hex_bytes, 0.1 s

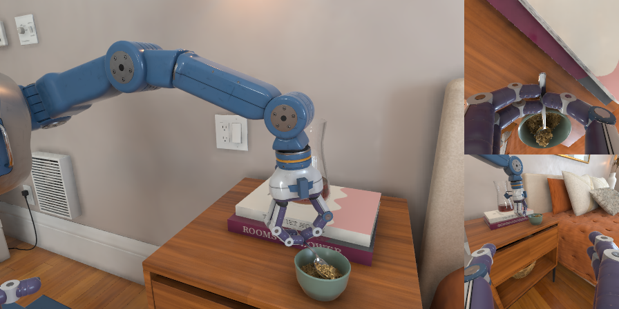R -228 240 226, 92 13 38, 38 -1 -93, 126, tips 0 -75 146, 12 74 147, -12 74 147. L 112 312 481, 9 100 -3, 98 -8 15, 0, tips 0 10 129, 12 -9 129, -12 -5 130. Camera 361, -1 28 96, 100 4 0

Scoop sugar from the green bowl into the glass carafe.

8008008008008008000008008008008008008008008008008148067FE8027467F2FFF800800800800800800800800800
